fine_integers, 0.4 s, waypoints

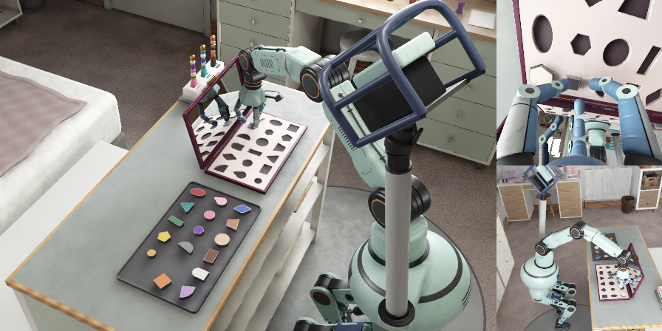R 525 -298 50, 0 -1 -100, 30 96 -1, 34, tips 0 -25 146, 22 12 146, -22 13 146. Base. Camera -97 1076 1272, 30 -66 -69, -90 -44 2
52479,-29802,5031,4691,31002,-115,3432,0,-2504,14602,2199,1247,14606,-2171,1272,14624,0,0,0

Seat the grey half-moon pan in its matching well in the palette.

50733,-14929,6433,8969,30064,-59,3652,0,-2557,14601,2285,1317,14594,-2235,1335,14618,-21,2,0
